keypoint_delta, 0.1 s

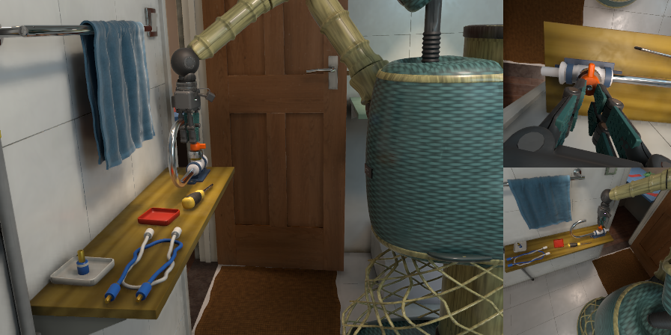R -206 325 1533, 0 100 0, -30 0 -95, 16. Base. Camera 457, -1 27 96, 100 4 0

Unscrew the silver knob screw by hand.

R503499505515501492486501510 B500500500
